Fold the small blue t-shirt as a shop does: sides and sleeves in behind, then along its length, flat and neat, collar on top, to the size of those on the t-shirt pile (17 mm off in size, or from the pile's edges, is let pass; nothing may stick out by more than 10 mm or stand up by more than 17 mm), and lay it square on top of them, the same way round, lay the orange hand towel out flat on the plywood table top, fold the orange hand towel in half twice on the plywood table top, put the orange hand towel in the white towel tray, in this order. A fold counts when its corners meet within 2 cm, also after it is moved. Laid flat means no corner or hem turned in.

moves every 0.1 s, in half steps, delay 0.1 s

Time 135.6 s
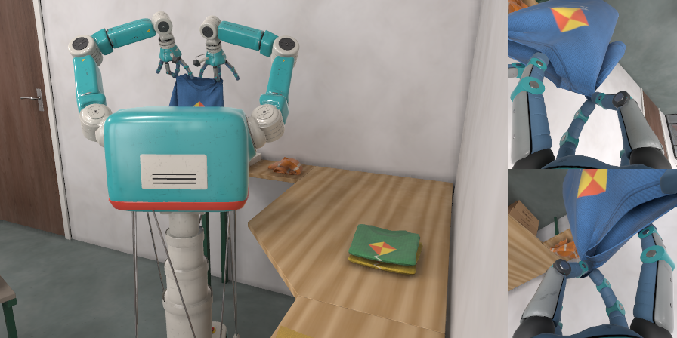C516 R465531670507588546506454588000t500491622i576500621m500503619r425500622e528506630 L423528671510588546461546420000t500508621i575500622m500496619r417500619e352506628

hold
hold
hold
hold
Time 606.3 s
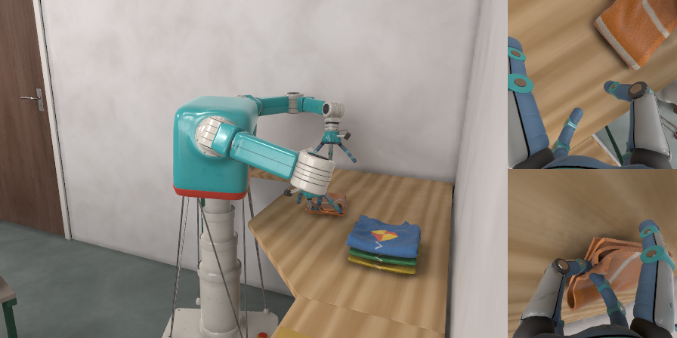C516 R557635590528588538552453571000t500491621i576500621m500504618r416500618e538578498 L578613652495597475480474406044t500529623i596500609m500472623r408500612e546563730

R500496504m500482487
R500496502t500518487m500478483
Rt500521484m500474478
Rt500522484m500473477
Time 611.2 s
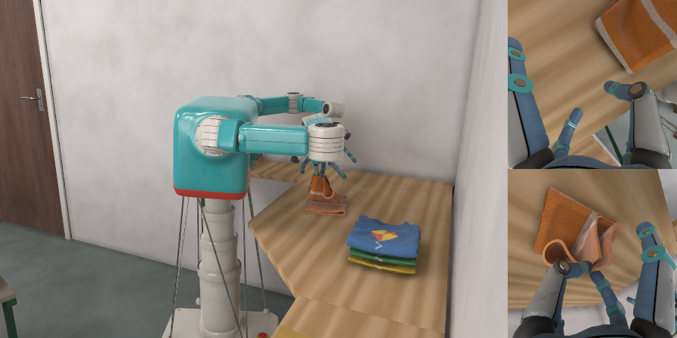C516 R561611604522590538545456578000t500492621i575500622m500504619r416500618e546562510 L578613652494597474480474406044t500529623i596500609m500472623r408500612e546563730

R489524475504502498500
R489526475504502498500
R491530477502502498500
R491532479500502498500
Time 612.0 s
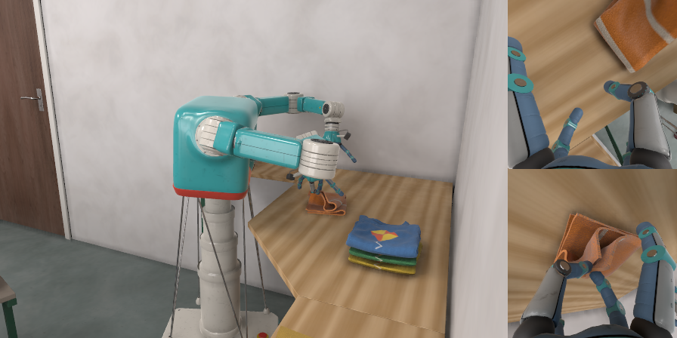C516 R558623595525588540547453575000t500492621i575500622m500504619r416500618e541570502 L578613652495597474480474406044t500529623i596500609m500472623r408500612e546563730

R492522494e496508496
R494522494
R496520494
R496520496
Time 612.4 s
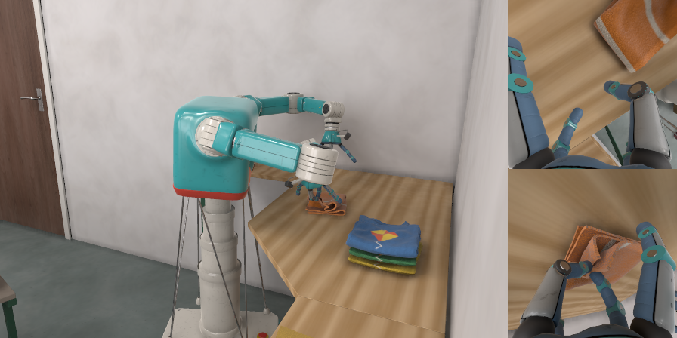C516 R557630593525588540547453575000t500492621i575500622m500504619r416500618e540574500 L578613652494597474480474406044t500529623i596500609m500472623r408500612e547563730

R496516498
R496510500
hold
hold
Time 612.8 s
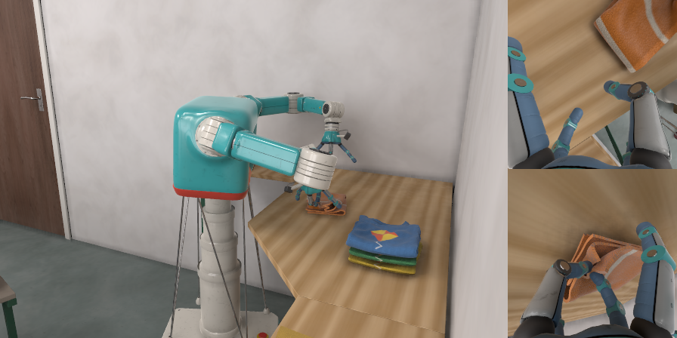C516 R556633593525588540547453575000t500492621i575500622m500504619r416500618e539575500 L578613652495597475480474406044t500529623i596500609m500472623r408500612e547563730

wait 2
R500490500 L500498502
R502482502 L500498504
R504470506500498500500 L500496508
R506462508500496500500 L499496510
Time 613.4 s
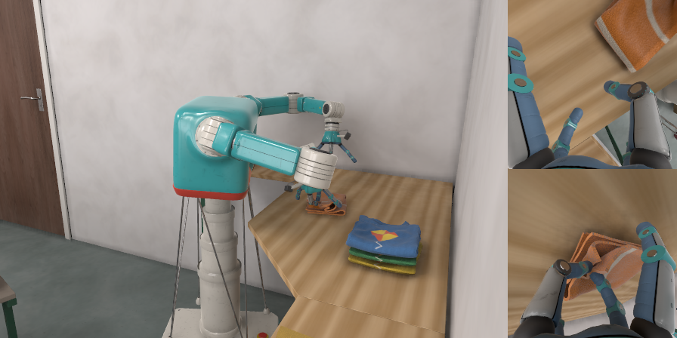C516 R556631593525588540547453575000t500492621i575500622m500504619r416500618e540574500 L578613653495597475480474406044t500529623i596500609m500472623r408500612e546563731

R509458511 L499498510
R511456513500496500500 L501498510
R511452519498494500500 L501498510
R513450525498494500500 L501498510
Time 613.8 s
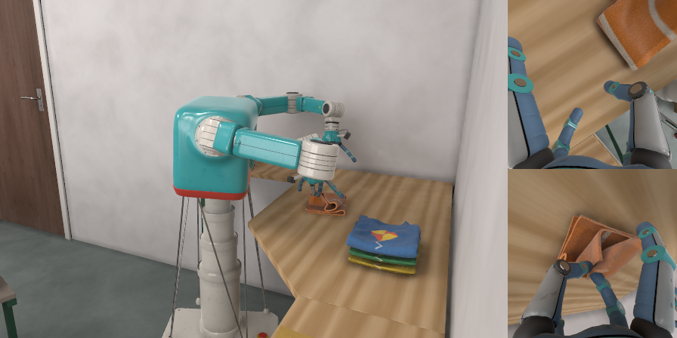C516 R558623595524588541545453576000t500492621i575500622m500504619r416500618e541569502 L578613655495597474480474406044t500529623i596500609m500472623r408500612e545563732

R516448531496494502500 L499496510
R520446537494494504500 L499496510
R518452541492494504500 L499498512
R516462543492492504500 L501498512
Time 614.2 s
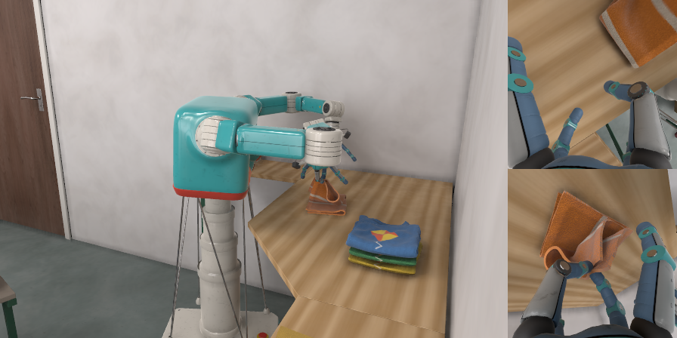C516 R562613602521590539542456579000t500492621i575500622m500504619r416500618e546562509 L579613657495597474480474406044t500529623i596500609m500472623r408500612e544562733

R514470543494492504500 L501496510
R514476543494494504500 L500496508
R514482541494496502500 L499498510
R514484543494496502500 L499498510
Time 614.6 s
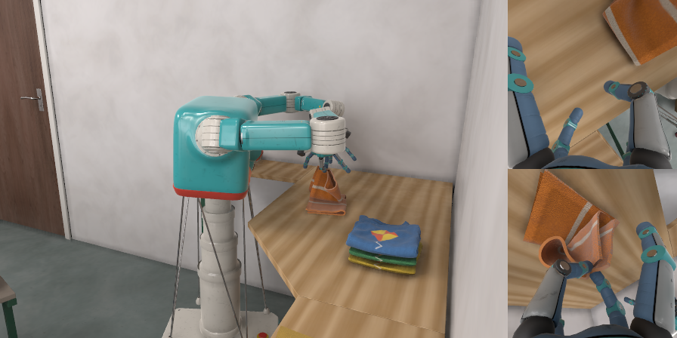C516 R565606611516592535539462584000t500492621i575500622m500504619r416500618e550557520 L579613659495597474480474406044t500529623i596500609m500472623r408500612e543562734

R511486545494496504500e511484555 L501496510
R510488543494494502500 L501496510
R508492535494496502500 L500498508
R505496524496498502500 L498498506
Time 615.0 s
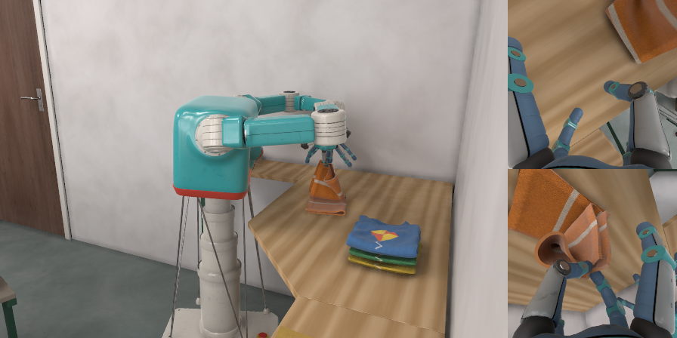C516 R568604620513594531536467587000t500492621i575500622m500504619r416500618e552554532 L580613661495597474480474406044t500529623i596500609m500472623r408500612e542562736

R503496512
hold
R498496500
hold
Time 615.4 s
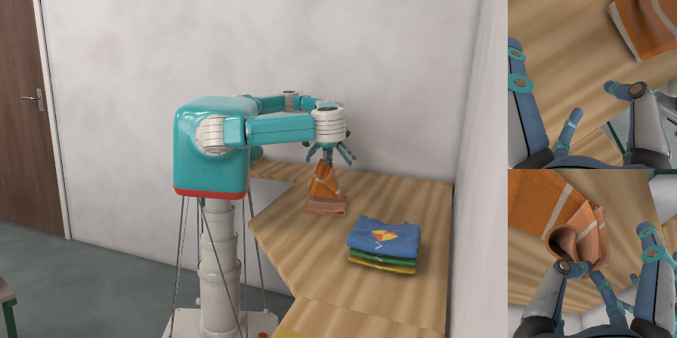C516 R569603624512595529536469588000t500492621i575500622m500504619r416500618e553554536 L580613662495597474480474406044t500529623i596500609m500472623r408500612e542562736

hold
R498498500
R498498500498500500500
R500492502 L500498502
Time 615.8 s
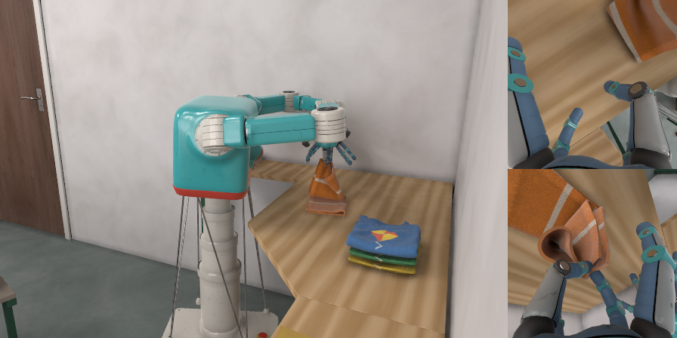C516 R569603624512595529536469588000t500492621i575500622m500504619r416500618e553554537 L580613662495597474480474406044t500529623i596500609m500472623r408500612e542562736

R500482506498498500500 L500498506
R499472510496496502500 L499496510
R499466512496496502500 L501496514498500500500
R501470516496496502500 L503498516496500500500
